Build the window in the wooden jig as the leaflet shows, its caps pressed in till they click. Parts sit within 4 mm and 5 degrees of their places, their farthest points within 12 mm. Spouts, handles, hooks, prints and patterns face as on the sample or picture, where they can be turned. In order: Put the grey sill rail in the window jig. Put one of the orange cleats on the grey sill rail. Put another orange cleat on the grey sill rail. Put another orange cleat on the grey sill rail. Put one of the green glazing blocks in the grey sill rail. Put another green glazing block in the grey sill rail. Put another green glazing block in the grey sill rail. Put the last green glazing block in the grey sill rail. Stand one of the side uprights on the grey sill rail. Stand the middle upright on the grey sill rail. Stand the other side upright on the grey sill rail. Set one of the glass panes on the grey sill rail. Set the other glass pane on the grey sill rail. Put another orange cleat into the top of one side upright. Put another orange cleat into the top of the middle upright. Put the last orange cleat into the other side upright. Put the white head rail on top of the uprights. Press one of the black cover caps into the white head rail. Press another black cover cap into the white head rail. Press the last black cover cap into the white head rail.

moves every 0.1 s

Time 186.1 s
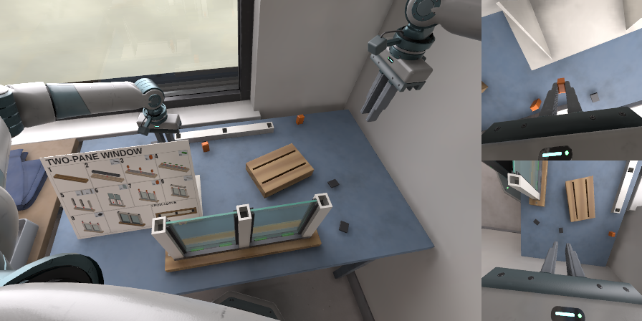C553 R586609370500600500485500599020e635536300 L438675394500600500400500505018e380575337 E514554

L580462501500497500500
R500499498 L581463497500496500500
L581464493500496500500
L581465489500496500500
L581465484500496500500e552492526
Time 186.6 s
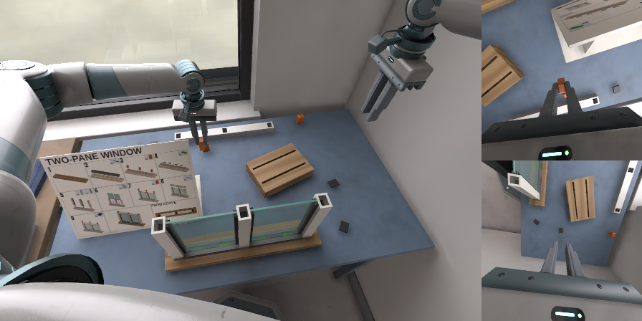C553 R586609370500600500485500599020e635536300 L470660392500600500400500500018e397572349 E514554

L580465480e553491524
L578464475500497499500e553489522
L576465470500496500500
L574465465500496500500
L572465461500496500500
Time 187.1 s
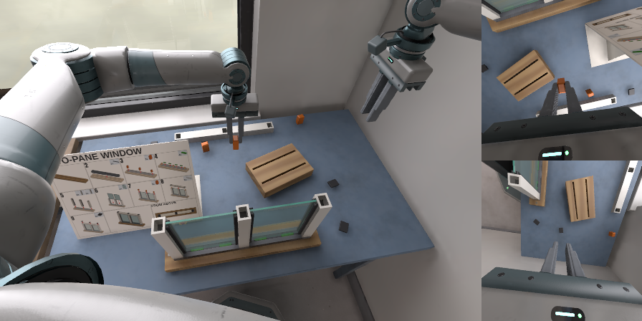C553 R586609369500600500485500599020e635536300 L500647381500600500400500495018e417568357 E514554

L569465456500496500500
L566465452e554489510
L563465448499497499500e555487508
L560465445499496499500e556485506
L556465441499496500500
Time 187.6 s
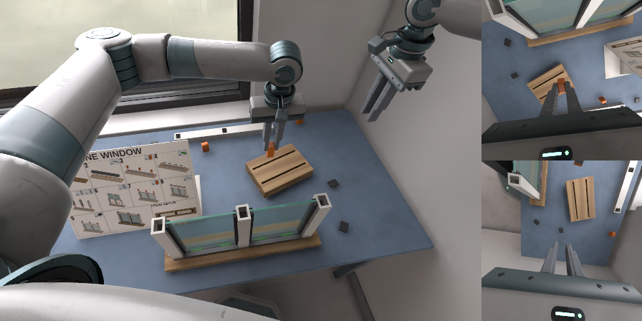C553 R585609369500600500485500599020e634536300 L525634362500600500401500490018e438563361 E514554

L553466438500496500500
L550466435500497500500
L547468432500497500500
L543470431
L539474432499498500500
